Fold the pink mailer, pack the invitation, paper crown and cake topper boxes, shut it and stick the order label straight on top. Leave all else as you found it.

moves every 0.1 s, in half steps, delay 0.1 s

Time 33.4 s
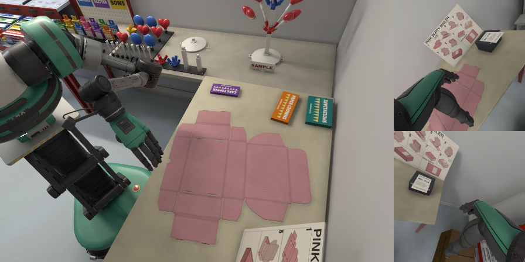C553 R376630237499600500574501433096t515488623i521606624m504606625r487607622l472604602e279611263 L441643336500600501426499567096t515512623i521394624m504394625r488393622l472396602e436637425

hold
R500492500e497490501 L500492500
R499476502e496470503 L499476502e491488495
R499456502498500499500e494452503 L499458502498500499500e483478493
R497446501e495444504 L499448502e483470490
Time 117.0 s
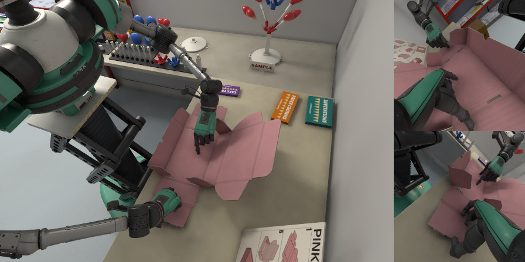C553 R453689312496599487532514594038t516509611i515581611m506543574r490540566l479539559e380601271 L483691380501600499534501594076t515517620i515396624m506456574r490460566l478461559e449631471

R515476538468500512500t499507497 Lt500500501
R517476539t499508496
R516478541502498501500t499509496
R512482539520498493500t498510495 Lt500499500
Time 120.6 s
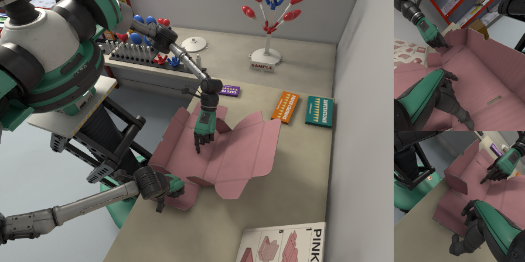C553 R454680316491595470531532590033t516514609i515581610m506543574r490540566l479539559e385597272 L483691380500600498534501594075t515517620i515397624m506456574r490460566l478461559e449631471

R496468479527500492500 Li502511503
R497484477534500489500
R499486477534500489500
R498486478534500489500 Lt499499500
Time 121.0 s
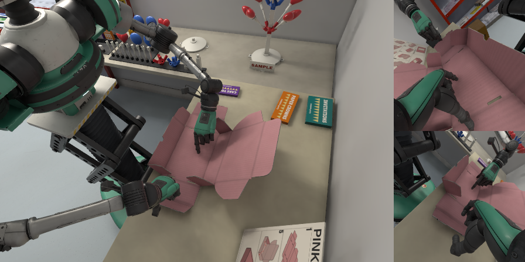C553 R453674313497599490532511594033t515514609i515581610m506543574r490540566l479539559e376596269 L483691380500600498534501594075t515517620i515398625m506456574r490460566l478461559e449631471

R498486478534500489500
R498488478534500489500
R498490478534500489500
R498490478534500489500 Lt499500500
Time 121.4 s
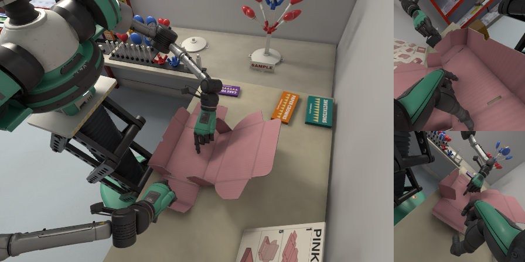C553 R453671310505599513532486594033t515514609i515581610m506543574r490540566l479539559e370597269 L483691380500600498534501594075t514517620i515398625m506456574r490460566l478461559e449631471

R497488477534500489500
R498488478534500489500 Lt500501500
R497490480532500488500
R501494487523500492500
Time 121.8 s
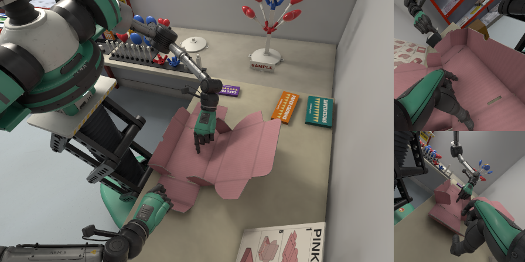C553 R452669306513593536530462588033t515514609i515581610m506543574r490540566l479539559e367599269 L483691380500600498534501594075t514517620i515398625m506456574r490460566l478461559e449631471

hold
hold
hold
hold
hold
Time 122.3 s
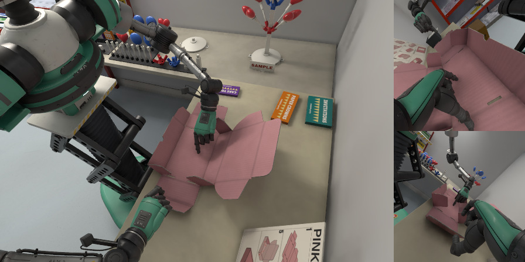C553 R452668306514591540529458586033t515514609i515581610m506543574r490540566l479539559e367600269 L483691380500600498534501594075t514517620i515398625m506456574r490460566l478461559e449631471

Rt500499501i500501502m500500501
Rt501495508i500507510m499501514r500500503l500499501 Lt500499500
Rt501486513i502516514m498515536r499503528l501498516
Rt498479512i503521511m498545547r497530552l499512540
Rt499480506i505516504m499554535r497558549l493545546
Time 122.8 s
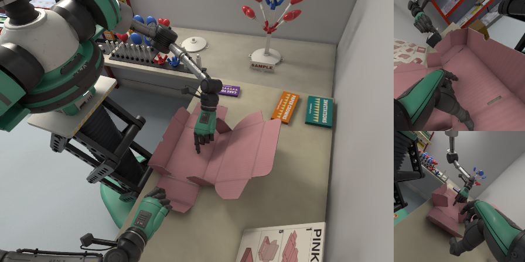C553 R452668306514591540529458586063t516500623i516598624m504558611r489543596l480537578e367600269 L483691380500600498534501594075t514517620i515398625m506456574r490460566l478461559e449631471

Rt501489501i505507500m500545515r499557526l493562527
Rt501495499m500524502r500539504l493550504
Rm500511500r500517498l500522495
Rr500508499l500510495
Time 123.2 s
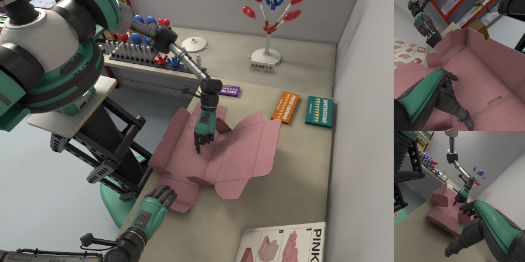C553 R452668306514591540529458586096t516488623i521605624m504604626r487604622l471599605e367600269 L483691380500600498534502594075t514517620i515398625m506456574r490460566l478461559e449631471

hold
hold
hold
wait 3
R503508502t500501500i500499500m500499499r500499500l500499500
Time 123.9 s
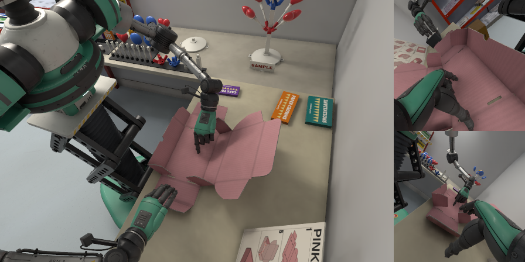C553 R452668306514591540529458586096t516488623i521605624m504606626r488607622l472604602e367600269 L483691380500600498534502594075t514517620i515398625m506456574r490460566l478461559e449631471

R503516506t499506501i500494501m500494499r500493500l500495503
R502520508503500499500t499512501i500489501m500489500r500488500l500492504
R502518508t500515501i500486500m500487500r500488500
R505518507503502499500t500513500i500488500m500487500r500488500l501493503
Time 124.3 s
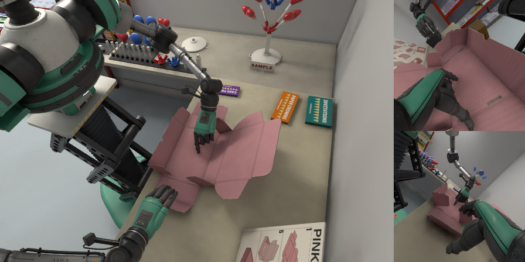C553 R452671307514590541529457585080t515499624i521594626m504595625r488596622l472597606e368601270 L483691380500600498534502594075t514517620i515398625m506456574r490460566l478461559e449631471

R505518507t500512500i500489500m500488500r500488500l501494503
R505520507t500513500i500487500m500488500r500488500l500490503
R505518507t500512500i500488500m500488500r500488500l500486502
R505518507t500505500i500499500m500499500r500495500l500491500
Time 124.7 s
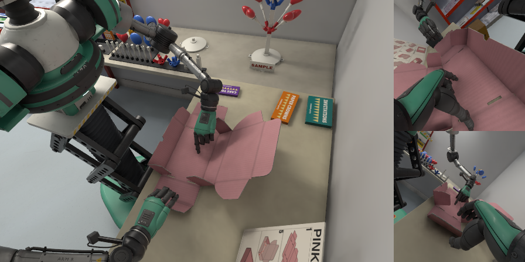C553 R453675309515590541530456585049t515515624i521578625m504580625r488581622l473585611e369603271 L483691380500600498534502594075t514517620i515398625m506456574r490460566l478461559e449631471

R505518507t501517497i500494499m500497499r500495500l500493499
R505520507t500501500i500498500m500497500l500504499
R505520507t500506500i500494500m500496500l500499500 Lt501500500
R505518507t501515496i499489498m500492499l500498500
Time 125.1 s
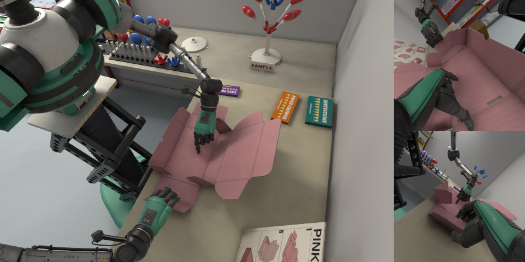C553 R453678311515590541530456585038t515522624i521574625m504576625r488576622l473582609e370605271 L483691380500600498534502594075t515517620i515398625m506456574r490460566l478461559e449631471

R505518507t500497500i500501500m500499500
R505518507
R506518506
R505512503
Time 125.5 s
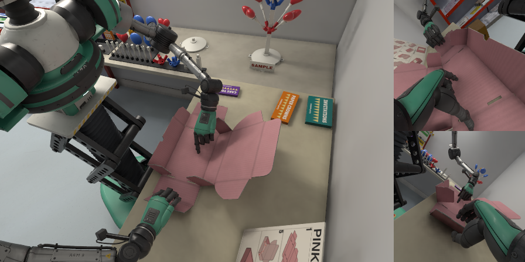C553 R454682312515590541530456585039t515520624i521575625m504575625r488576622l472578609e372607272 L483691380500600498534502594075t515517620i515398625m506456574r490460566l478461559e449631471

hold
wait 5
R502502497 Lt500500501
hold
hold
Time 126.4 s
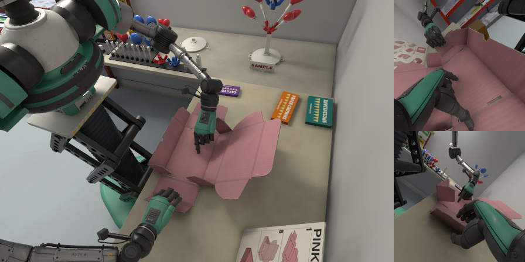C553 R454682312515590541530456585041t515519624i521575625m504575625r488576622l472578609e372608272 L483691380500600498534502594075t515517620i515398625m506456574r490460566l478461559e449631471

hold
Lt500499500
Rt500501500i500498500m500498500r500498500l500499500 Lt500498500
Rt500504500i500496500m500496500r500495500l500496500
R503500499i500496500m500496500r500495500
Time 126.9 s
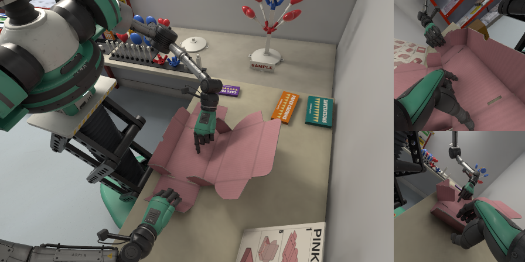C553 R454682312515590541530456585039t515520624i521574625m504574625r488575622l472577609e372608272 L483691380500600498534501594075t515517620i515398625m506456574r490460566l478461559e449631471

Rt500504500i500496500m500496500r500495500l500496500 Lt499500500
Ri500496500m500496500r500495500l500496500
Rt500503500i500496500m500496500r500495500l500495500
Ri500496500m500496500r500495500l500495500
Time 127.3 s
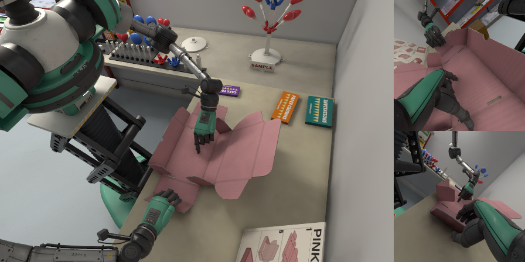C553 R454682312515590541530456585030t515524624i521569625m504569625r488568622l472572609e372607272 L483691380500600498534501594075t514517620i515398625m506456574r490460566l478461559e449631471

Rt500503500i500496500m500496500r500495500l500495500
Rt500503500i500496500m500496500r500495500l500495500 Lt500500501
Ri500496500m500496500r500495500l500494500
Rt500503500i500496500m500496500r500495500l500494500
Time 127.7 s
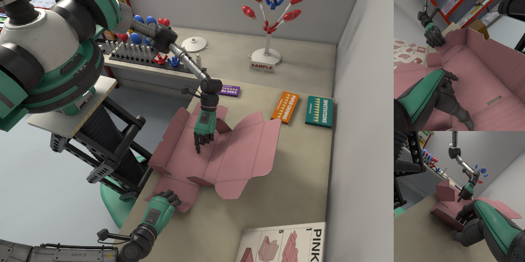C553 R454682312515590541530456585022t515527624i521564625m504564625r488562622l472566610e372607272 L483691380500600498534501594075t514517620i515398625m506456574r490460566l478461559e449631471

Rt500503500i500495500m500496500r500495500l500494500 Lt500498500
Rt500503500i500495500m500495500r500495500l501494500
Rt500504500i500495500m500495500r500495500l501494500
Rt500504500i500495500m500495500r500495500l500494500 Lt500499500
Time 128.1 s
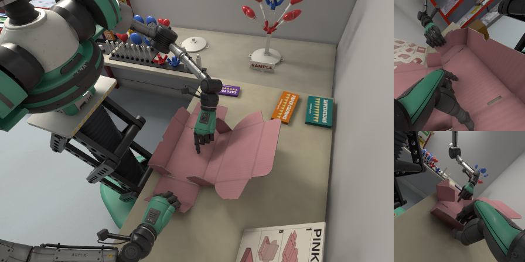C553 R454682312515590541530456585013t515530624i521558625m504559625r488556622l472558610e372607272 L483691380500600498534501594075t514517620i515398625m506456574r490460566l478461559e449631471

Rt499504500i500495500m500495500r500496500 Lt501500500
Rt499504500i500495500m500495500
Rt500504500i500496500m500496500
Rt500504500i500497500m500497500
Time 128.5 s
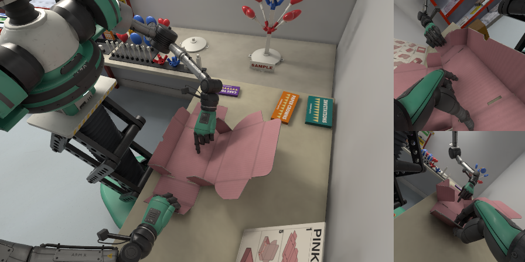C553 R454682312515590541530456585003t515535624i521553626m504553625r488552622l472553610e372607272 L483691380500600498534501594075t515517620i515398625m506456574r490460566l478461559e449631471

Ri500498499m500499499r500496500l501497500
Rt501511496i499494497m500498498l501496500
Rt502519492i499490495m500496497
Rt502521491i499490495m500495497r501496498
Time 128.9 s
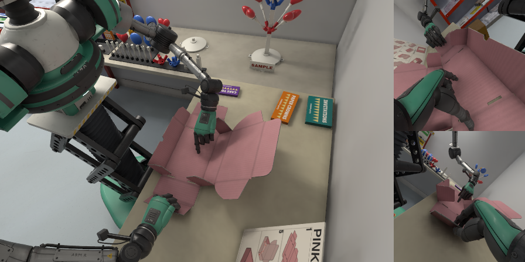C553 R454682312515590541530456585000t515536624i521551625m504551625r487550623l473550610e372607272 L483691380500600498534501594075t515517620i515398625m506456574r490460566l478461559e449631471

Ri499490496m500495498r501495497 Lt500500501
hold
hold
Lt500499500i503511503
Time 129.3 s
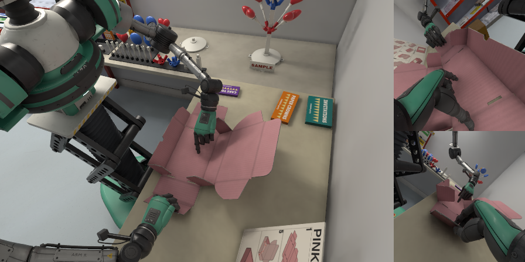C553 R454682312515590541529456585000t515537624i521550625m503551625r487550622l473549610e372608272 L483691380500600498534501594076t515517621i515398625m506456574r490460566l478461559e449631471

Lt500498500
hold
hold
R508478511488500505500
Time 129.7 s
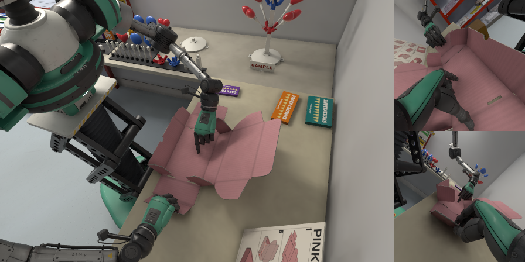C553 R454682312515590541529456585000t515537624i521550625m503551625r487550622l473549610e372608272 L483691380500600498534501594075t515517620i516398625m506456574r490460566l478461559e449631471

R511456525476500510500 Li502511502
R515442538467500514500
R518446542464502514500 Li502510502
R519452548464502512500 Li502511503
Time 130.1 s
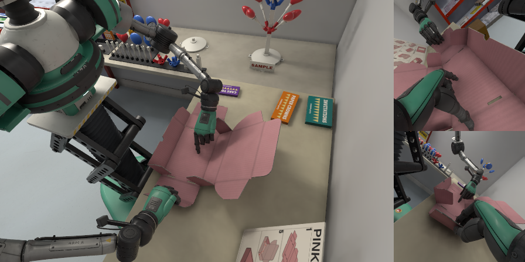C553 R455674317509596525531473591000t515537624i521550625m503551625r487550622l473549610e373600270 L483691380500600498534501594075t515517620i516397624m506456574r490460566l478461559e449631471

R520456550465502513500m501496498l500498499
R521462556464500514500e558466503
R523468561464502514500
R524478564465502513500 Li501511502
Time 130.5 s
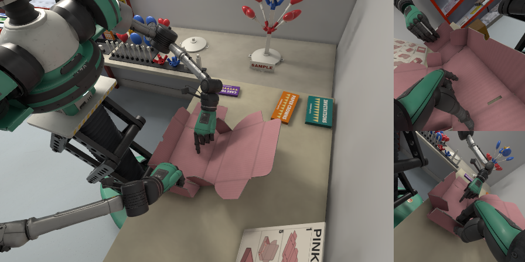C553 R459666326500600499532500595000t515537624i521550625m504550625r487550622l472550610e383593270 L483691380500600498534501594075t515517620i516398625m506456574r490460566l478461559e449631471

R525484567465502513500
R525494567464502514500i499492497m500497499l502497499
R525500569465502513500
R525510569470502513500l502496498
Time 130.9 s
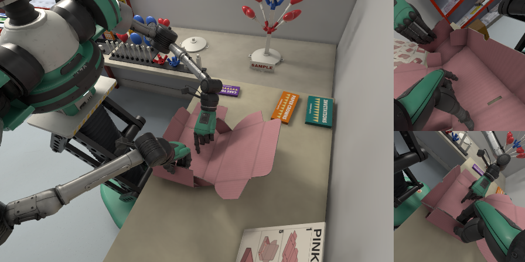C553 R463663338492596474531527591000t514537624i520549625m504550625r487550622l472552610e402590278 L483691380500600498534501594075t515517620i515398624m506456574r490460566l478461559e449631471

R522514563476502510500t502520493l502495498
R514514540485502506500
R505508512
R495502481508502498500
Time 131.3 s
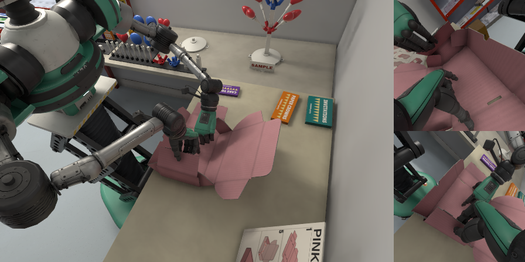C553 R466664348486590459529543586000t514536624i520549625m504550625r487550622l472553610e414589286 L483691381500600498534502594075t515517620i515397624m506456574r490460566l478461559e449631471

R485496457517502494500m500498499
R481496444525502491500
R481500441531502490500
R482504442534502489500
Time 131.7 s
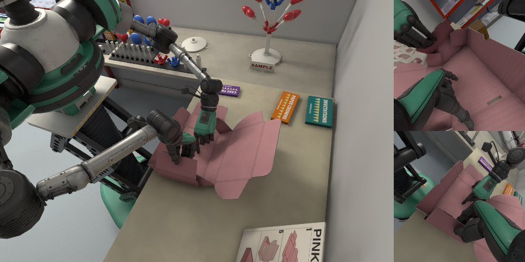C553 R464663340490595470531532590000t514537624i520549625m504550625r487550622l472552610e401590277 L483691380500600498534501594075t515517620i515397624m506456574r490460566l478461559e449631471

R481508444534502489500e414510461
R481514444534502489500
R484518447531502490500
R489514462520502493500
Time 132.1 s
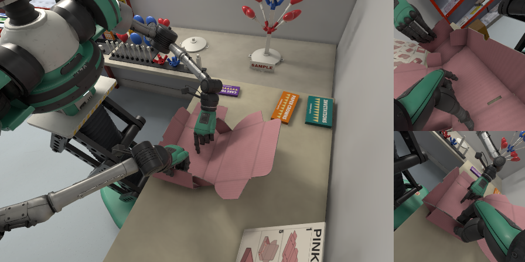C553 R460664331498600492532509594000t514537624i520550625m504550625r487550622l472551610e385593271 L483691380500600498534502594075t514517620i515397624m506456574r490460566l478461559e449631471

Lt500499500
Li502511503
R503504499
hold
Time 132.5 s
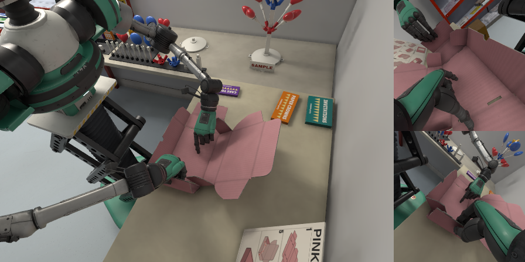C553 R459665328500600497532502595000t514537624i520550625m504550625r487550622l472550610e383593270 L483691380500600498534502594075t515517620i515397624m506456574r490460566l478461559e449631471

hold
hold
hold
hold
hold
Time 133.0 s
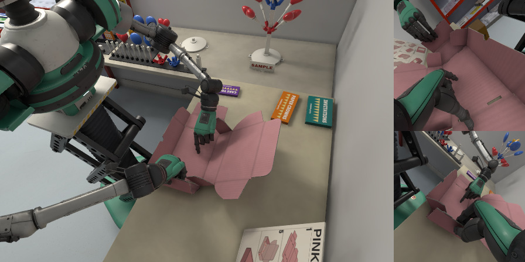C553 R459665328499600498532502595000t514537624i520550625m504550625r487550622l472550610e383593270 L483691380500600498534502594075t515516620i515397624m506456574r490460566l478461559e449631471

hold
Rt502516495i500494498
Rt501506498i500498499m500499499r500498499l501499500
Rt500499500i500501500m500501500r500501500l500501500
Rl500502500
Rt500499500i500502500m500502500r500502500l500501499
Rt500498500i500503500m500503500r500503500l501502500
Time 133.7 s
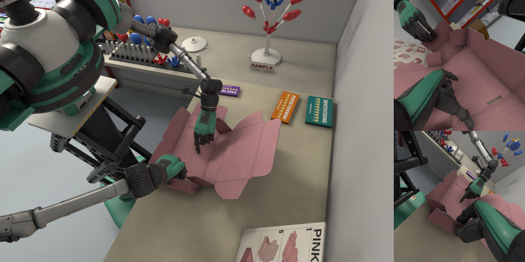C553 R459666328500600498533502594002t514535624i520551625m504552625r487551622l472552610e383593270 L483691380500600498534502594075t515516620i515397624m506456574r490460566l478461559e449631471

Rt500495500i500506500m500507500r500506500l500505500
Rt501490500i500515501m500513500r500515499l500515500
Rt501486500i500516500m500516500r500519499l499517500
Rt501483500i501518500m500518500r500520500l500520500
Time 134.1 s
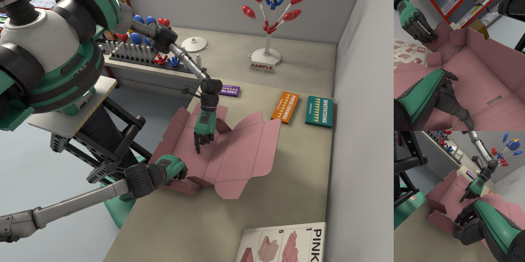C553 R459666328500600498533502594024t515525624i520564626m504564625r487565622l472565610e383593270 L483691380500600498534502594074t515516620i515397624m506456574r490460566l478461559e449631471

Rt500482500i501518500m500516501r501513500l499517500
Rt500482500i501519500m500517500r501517500l499520499
Rt500486500i500516500m500516500r500515500l500516498
Rt500493500
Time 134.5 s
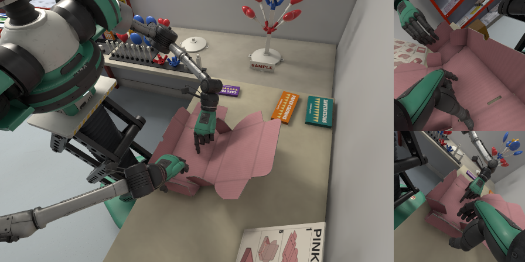C553 R459666328500600498533502594067t515504625i521587626m503586625r488586622l471589609e382593270 L483691380500600498534502594074t515516620i515397624m506456574r490460566l478461559e449631471

Rt500499500
Lt501500501
hold
hold
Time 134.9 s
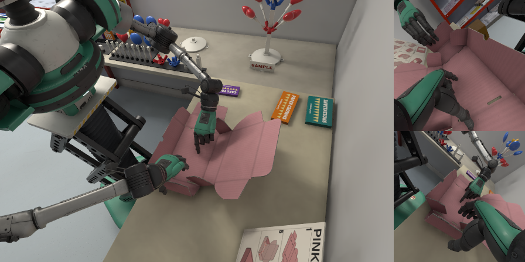C553 R459666328500600498533502594073t515503624i521591626m503591625r487591622l472592608e382593270 L483691380500600498534501594075t515517620i515397624m506456574r490460566l478461559e449631471

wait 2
R503500499
R503480499
R503456499 Lt500499500
R502448497508500498500
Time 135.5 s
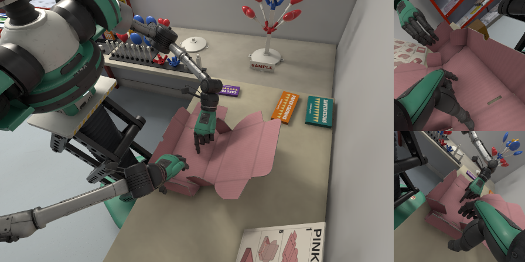C553 R459663328500600498533502594073t515503624i521591626m503591625r487591622l472592608e382592270 L483691380500600498534501594075t515517620i515397624m506456574r490460566l478461559e449631471

R499458493519500495500
R495478481528500491500
R494490474534500489500
R497490477525500491500
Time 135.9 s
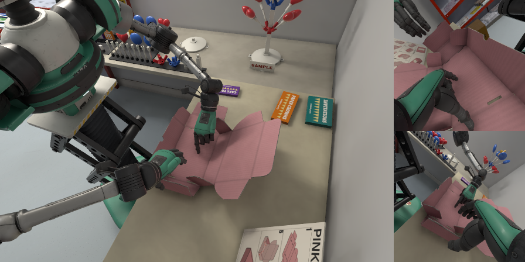C553 R458655326505599511533488594073t515503624i521591626m503591625r487591622l472592608e375592268 L483691380500600498534501594075t515517620i515397624m506456574r490460566l478461559e449631471

R500482488
R504484497
hold
R503500499
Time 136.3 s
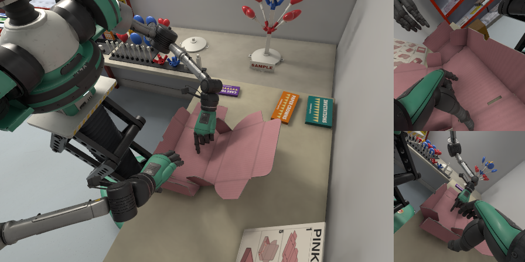C553 R458652325507598520532479592073t515503624i521591626m503591625r487591622l472592608e373592268 L483691380500600498534501594075t515517620i515397624m506456574r490460566l478461559e449631471

hold
hold
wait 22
L497490517513498498500
L498454529511494497500
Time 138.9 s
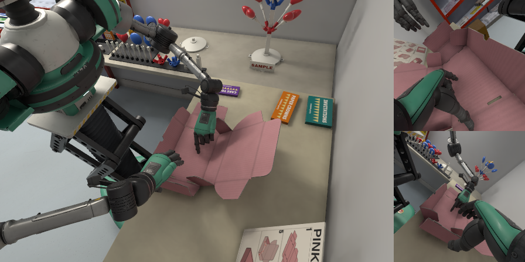C553 R458653324507598520532479592073t515503624i521591626m503591625r487591622l472592608e372592268 L483690381500600500534500594074t515517620i516399625m506456574r490460566l478461559e449631472

L497430533506482497500t500498502
L490430534503470499500t500497503i499493499
L488438534499462502500t500497502i498488497
R500500504 L489442533497462501500i498489497
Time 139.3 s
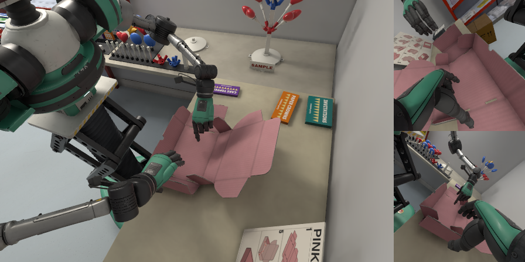C553 R458652324507598520532479592073t515503624i521591626m503591625r487591622l472592608e372592268 L482677388501600502516498599070t515513623i516400626m506456574r490460566l478461559e447625483

R505504524496500500500 L492450530497462501500i499494498
R511508545492500502500 L494456527498462503500
R513510558490500501500 L496466523496464507500
R512510560490500501500 L501472519494466510500
